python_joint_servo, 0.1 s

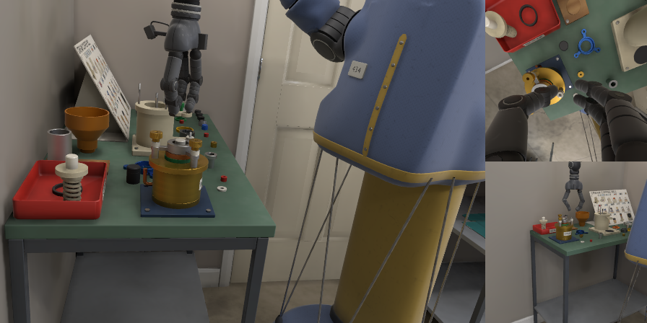R joints 132 27 -121 119 -63 26 -45, 645 -86 202, 0 0 -100, -72 -70 0, 29, tips 0 -26 177, 15 25 178, -15 25 178. Torso joints 627. Camera 1015 742 400, -53 -78 -33, -85 52 13
arm.servo_j([2.297, 0.464, -2.120, 2.085, -1.095, 0.460, -0.790])
arm.gripper.move(0.029)
arm.move_thumb(0.000, -0.026, 0.177)
arm.move_index(0.015, 0.025, 0.178)
arm.move_middle(-0.015, 0.025, 0.178)
torso.move(0.627)

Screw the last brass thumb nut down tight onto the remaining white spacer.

arm.servo_j([2.295, 0.483, -2.172, 2.147, -1.044, 0.415, -1.216])
torso.move(0.626)
